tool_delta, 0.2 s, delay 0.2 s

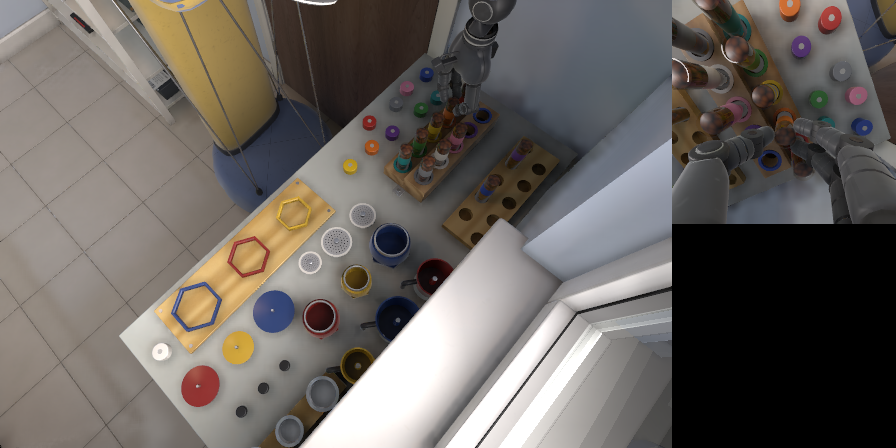R 241 762 584, 0 100 -1, -27 1 96, 22, tips 0 -24 176, 15 22 178, -15 20 178. Base. Camera 1655, -4 94 35, 100 4 0

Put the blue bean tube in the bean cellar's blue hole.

R501499474500500500513t500495500i500507500m500508500 B500500500
